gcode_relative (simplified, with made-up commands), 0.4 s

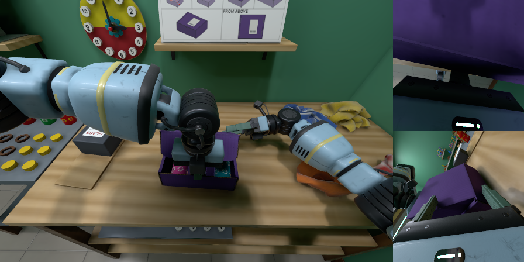R 609 -110 883, -9 99 -14, 63 -6 -78, 106. L 440 -4 880, 2 0 -100, -5 -100 0, 0. Base. Head 0 43. Camera 218 0 1250, 73 0 -68, 0 -100 0

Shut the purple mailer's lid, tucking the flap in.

T1 G91 G1 X-4.5 Y1.0 Z-3.3 A-2.9 B-5.6 C2.7 S105.4
T2 G91 G1 X-49.8 Y2.5 Z61.9 A0.0 B0.0 C0.0 S4.4
